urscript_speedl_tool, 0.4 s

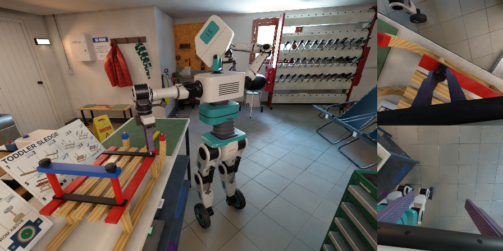R 343 236 1608, 0 100 0, 89 0 46, 128. L -197 404 694, 0 100 0, 47 0 -88, 29. Base. Camera 602, -2 40 92, 100 4 0

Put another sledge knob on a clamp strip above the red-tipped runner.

speedl(in_tool([0.000, 0.000, 0.000, 0.00, 0.00, 0.00]), a=5) # right
rq_move(0) # right
speedl(in_tool([-0.005, 0.005, 0.016, 0.00, 0.00, 0.00]), a=5) # left
rq_move(255) # left
set_base([0.000, 0.000, 0.000])
